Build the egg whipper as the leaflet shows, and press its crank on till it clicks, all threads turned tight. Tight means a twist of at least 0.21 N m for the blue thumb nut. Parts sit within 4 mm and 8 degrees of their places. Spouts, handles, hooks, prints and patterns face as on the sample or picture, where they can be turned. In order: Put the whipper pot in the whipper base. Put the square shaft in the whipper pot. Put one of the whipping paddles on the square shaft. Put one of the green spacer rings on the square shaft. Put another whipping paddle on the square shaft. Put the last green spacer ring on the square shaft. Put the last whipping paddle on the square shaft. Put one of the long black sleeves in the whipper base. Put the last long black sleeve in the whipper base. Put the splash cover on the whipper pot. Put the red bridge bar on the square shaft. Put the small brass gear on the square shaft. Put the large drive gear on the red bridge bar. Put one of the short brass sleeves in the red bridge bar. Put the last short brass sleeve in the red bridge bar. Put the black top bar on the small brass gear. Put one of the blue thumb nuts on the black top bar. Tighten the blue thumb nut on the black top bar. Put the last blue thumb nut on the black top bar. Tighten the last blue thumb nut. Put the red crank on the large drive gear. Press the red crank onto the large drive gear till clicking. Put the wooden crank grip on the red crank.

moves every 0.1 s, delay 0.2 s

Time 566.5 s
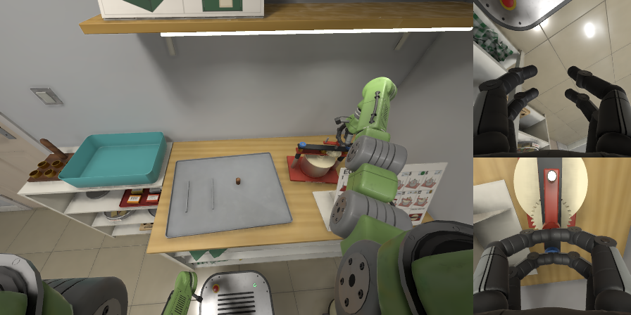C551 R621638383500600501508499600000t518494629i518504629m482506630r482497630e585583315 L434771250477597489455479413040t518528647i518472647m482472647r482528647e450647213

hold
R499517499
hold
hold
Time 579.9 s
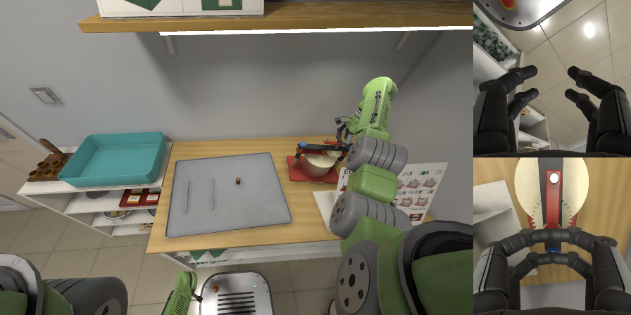C551 R620637382500600500508500600000t519494629i518504629m482505630r482495630e584582314 L433771249477597489455479413040t518528647i518472647m482472647r482528647e449647212

R499494498
hold
R498498498
R498502498
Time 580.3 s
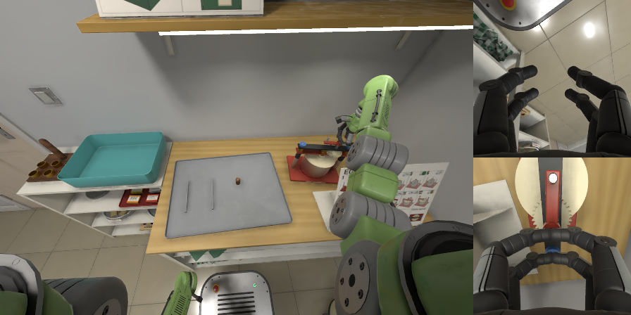C551 R620636381500600500508500600000t519495629i518504629m482505630r482495630e584581314 L433771249477597489455479413040t518528647i518472647m482472647r482528647e449647211

R499504499
R499505499
R499504499t500519483i500471472m500469470r500531470
R499506498t500522480i500468467m500467465r500533465
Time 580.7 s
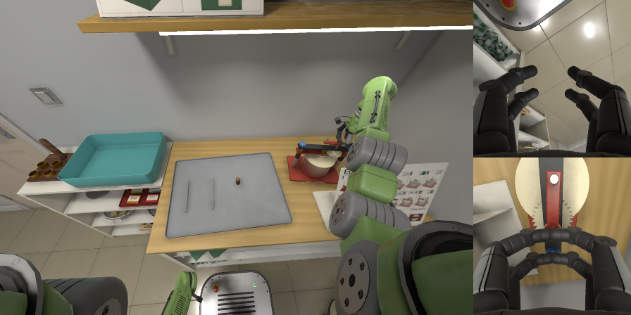C551 R620637382500600500508500600000t519495629i518504629m482505630r482495630e584582314 L433771249477597489455479413040t518528647i518472647m482472647r482528647e449647211

R499509499i500467467m500466465r500534465
R499511499
R499513499
R499515499
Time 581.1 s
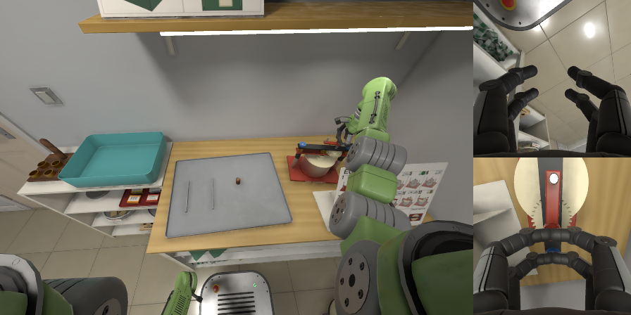C551 R621638382500600501508499600000t519494629i518504629m482505630r482495630e585583315 L434771250477597489455479413040t518528647i518472647m482472647r482528647e450647212

R499517499
hold
hold
R499511499
